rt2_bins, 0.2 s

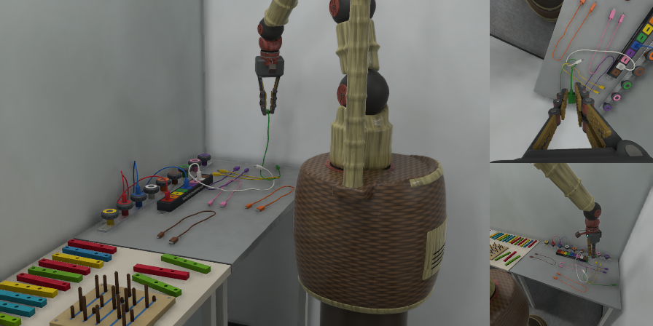R 525 -367 281, 10 -13 -99, 78 63 0, 16. Base. Camera -596 1581 734, 51 -81 -28, -85 -53 0

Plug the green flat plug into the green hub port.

0 121 140 165 128 128 128 255 128 128 128
